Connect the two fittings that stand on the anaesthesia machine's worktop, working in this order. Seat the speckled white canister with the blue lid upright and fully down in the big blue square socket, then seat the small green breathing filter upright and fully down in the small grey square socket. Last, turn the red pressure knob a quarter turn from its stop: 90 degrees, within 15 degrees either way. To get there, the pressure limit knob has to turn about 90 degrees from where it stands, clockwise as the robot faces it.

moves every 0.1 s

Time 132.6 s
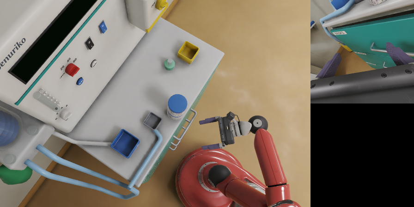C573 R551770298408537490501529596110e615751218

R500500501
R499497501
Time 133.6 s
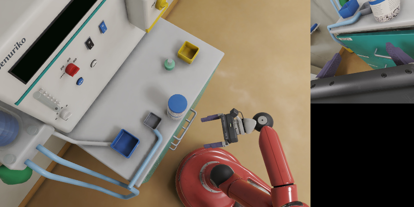C573 R550758298408537490501529596110e615738218

hold
hold
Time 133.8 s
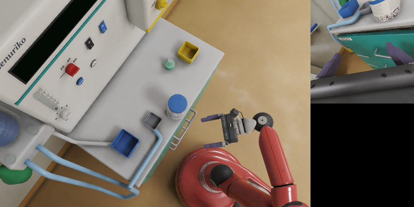C573 R550758298408537490501529596110e615738218

hold
R495491505501506496500
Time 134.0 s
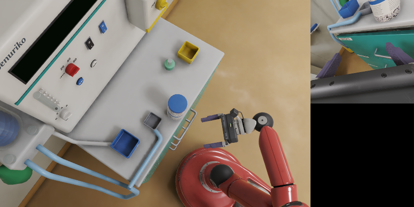C573 R550758298408537490501529596110e615738218

R491482509501513493500
R490478511502516491500
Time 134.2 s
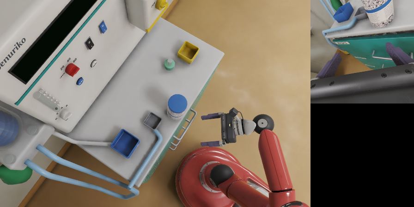C573 R548753300410544501515528595110e612739215

R490479512502516491500
R490479512502516491500e492502491
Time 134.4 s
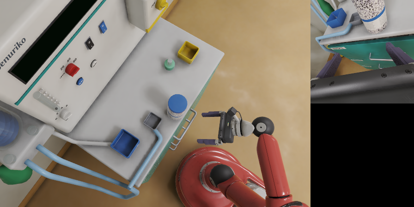C573 R546748303414550513528525593110e608739212

R490478512502516491500e496502494
R491478512502516492500e496500497
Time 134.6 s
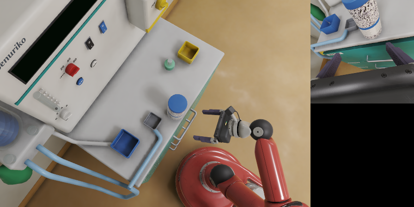C573 R545744304419554521538522590110e607739211

R491478512502517491500e496498500
R492478512502516491500e497497504
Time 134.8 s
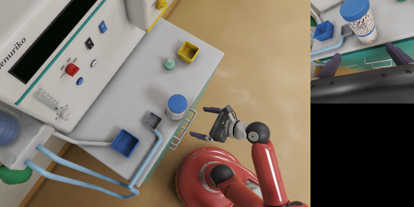C573 R542738307428561534553516583110e606739211

R492478512503516491500e495495507
R492478511502516491500e493493509
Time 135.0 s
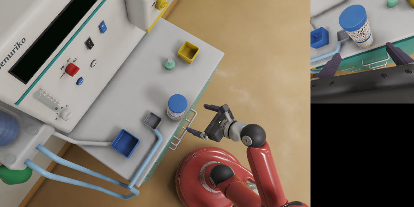C573 R541733310437565544564510576110e605738213

R492479510502515492500e491492510
R495487507501510495500e493495507
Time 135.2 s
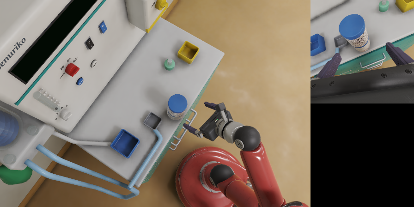C573 R539729311446567550572506569110e603736215

R498495504
hold
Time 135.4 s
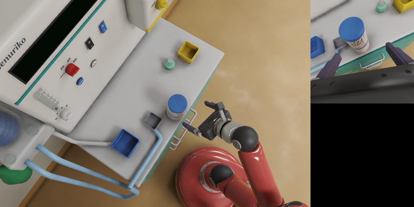C573 R539728312447568551573505568110e603735216

hold
hold
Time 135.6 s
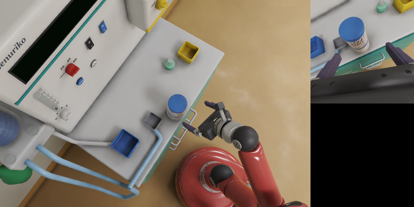C573 R539728312447568551573506568110e603735216

hold
hold
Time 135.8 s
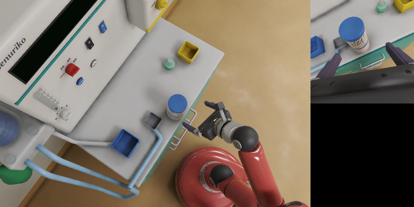C573 R539728312447568551573506568110e603735216

R500500502
hold
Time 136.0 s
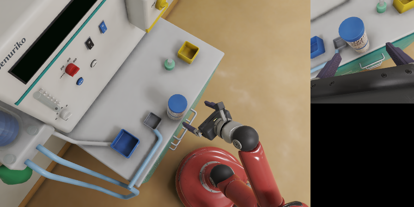C573 R539728312447568551573506568110e603735216

hold
hold
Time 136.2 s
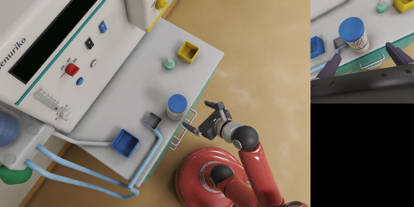C573 R539728312447568551573506568110e603735216

R485501500501503499500e500498504
R476501500501504498500e497496506
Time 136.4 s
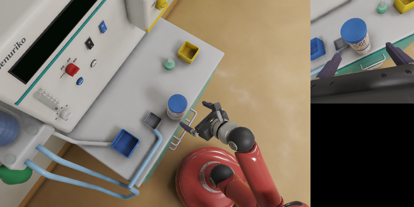C573 R535729312449568553575504566110e603735217

R484501500
R496500501
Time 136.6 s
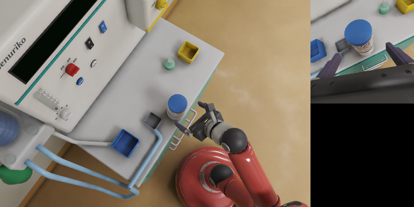C573 R532729312450568554575504566110e602734218

hold
hold
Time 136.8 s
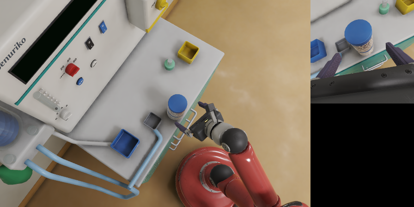C573 R532729312450568554575504566110e602734218

R499498505501493499500e499498506
R496498510502487498500e497495512
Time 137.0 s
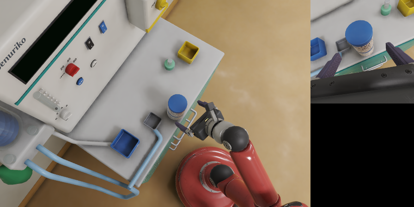C573 R532728313447568551571502571110e601734219

R489507516502489498500e496494514
R482519519501494499500e495494513
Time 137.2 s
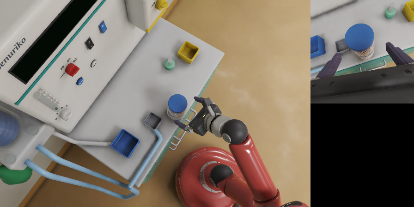C573 R529731316445568548565500576110e601732222

R480523518500497500500
R482522516500499500500
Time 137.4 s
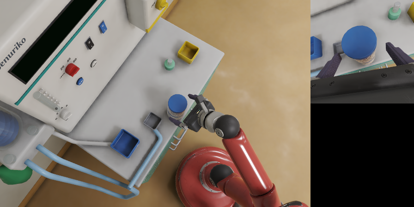C573 R525736320444568547564500577110e599731225

R485518513
R489513510
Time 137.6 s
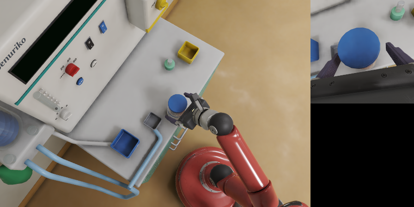C573 R522739322444568547564500577110e598730227

R495507505
R499502502
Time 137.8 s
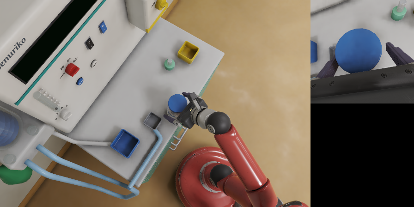C573 R521741324444568547564500577110e598730227

hold
R500500501500500500460
R500500501500500500460
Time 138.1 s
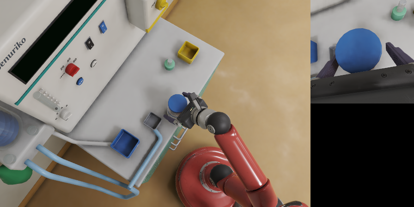C573 R521741324444568547564500577109e598730227

R501500501500500500460
R501500501500500500470
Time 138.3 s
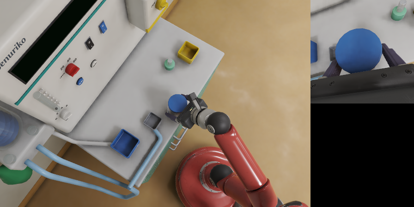C573 R521741324444568547564500577080e598730227

hold
hold
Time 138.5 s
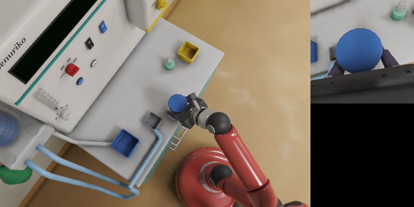C573 R521741324444568547564500577071e598730227

hold
hold
R499484500500500500490
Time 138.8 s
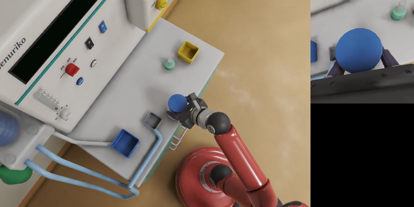C573 R521740324444568547564500577071e598730227

R496468498500499500500
R487462492500497501500
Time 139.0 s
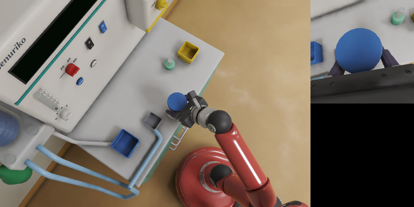C573 R519732323444569546563500578071e596729229

R477466484500494501500
R467478477500492500500
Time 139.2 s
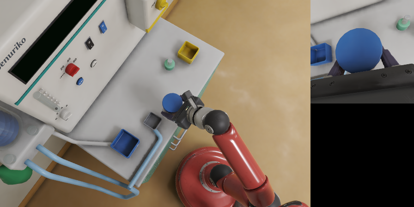C573 R513726318441569543559500581071e594728232

R460491472500491500500
R456498470500490501500
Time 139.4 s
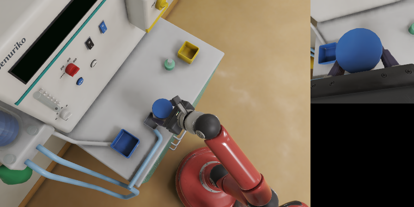C573 R503725312439569539553500585071e592727235

R457500469500490501500
R458500470501490501500
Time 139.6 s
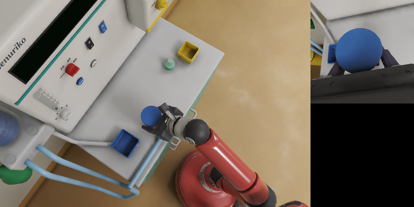C573 R493725306436569534547500588071e591727237

R457499470500489501500
R457499470500489500500
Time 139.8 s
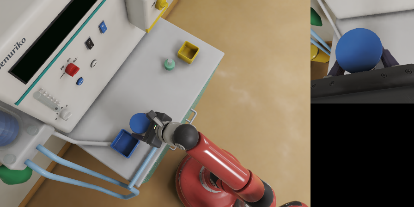C573 R483726299433568528539500592071e588726240

R458499471500490500500
R463499473500491501500
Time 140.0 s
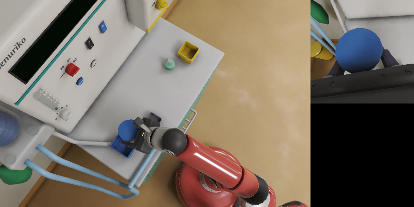C573 R473726293431569524532500595071e585725244

R471499478500493501500
R485498488500496501500
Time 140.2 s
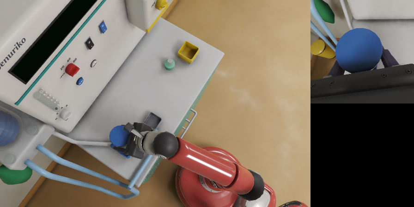C573 R467726289430569520528500596071e582725247

hold
R502497500e498500497
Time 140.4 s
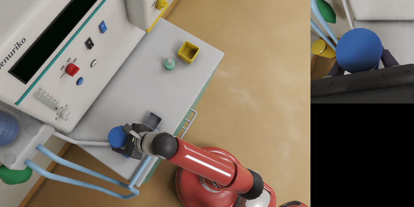C573 R467726288430568520527500596071e581725248

hold
hold
